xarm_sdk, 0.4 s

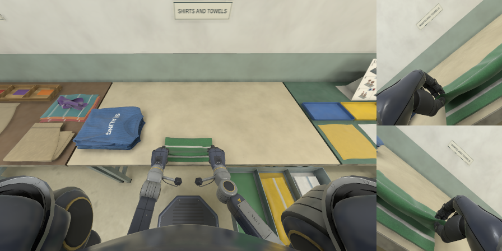R 380 -120 862, 51 3 -86, 86 5 51, 2, tips 15 42 121, 21 59 126, 4 60 125, -13 53 122, -27 55 109. L 381 120 863, 51 -2 -86, -86 4 -51, 0, tips 16 -41 123, 22 -57 126, 4 -56 126, -13 -49 121, -27 -51 109. Base. Head 0 54. Camera 103 0 1520, 58 0 -81, 0 -100 0
right.set_servo_cartesian([380.5, -120.4, 861.6, 149.2, 0.1, 93.1])
right.set_gripper_position(18)
right.move_thumb(15.4, 42.3, 121.5)
right.move_index(20.8, 58.8, 125.8)
right.move_middle(3.9, 59.8, 125.4)
right.move_ring(-12.6, 53.1, 122.1)
right.move_little(-27.1, 54.7, 109.4)
left.set_servo_cartesian([380.8, 119.7, 862.8, -149.1, 0.3, -92.7])
left.set_gripper_position(0)
left.move_thumb(15.9, -41.3, 122.8)
left.move_index(21.8, -56.9, 126.0)
left.move_middle(4.1, -55.5, 125.9)
left.move_ring(-12.6, -49.1, 121.4)
left.move_little(-27.2, -51.1, 109.1)
base.move(0.0, 0.0, 0.0)
head.move(0.0, 54.4)

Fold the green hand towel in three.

right.set_servo_cartesian([355.0, -120.1, 834.1, 143.5, -0.2, 93.1])
right.set_gripper_position(0)
right.move_thumb(16.5, 52.4, 118.0)
right.move_index(20.4, 48.0, 122.2)
right.move_middle(4.2, 54.6, 123.0)
right.move_ring(-12.6, 52.8, 122.0)
right.move_little(-27.0, 54.7, 109.4)
left.set_servo_cartesian([353.5, 119.8, 834.7, -143.0, 0.2, -92.7])
left.move_thumb(17.4, -55.4, 117.2)
left.move_index(19.8, -44.7, 121.7)
left.move_middle(4.4, -49.8, 123.2)
left.move_ring(-12.6, -49.0, 121.4)
left.move_little(-27.1, -51.0, 109.1)
base.move(0.2, -0.1, 0.0)
head.move(0.1, 54.4)
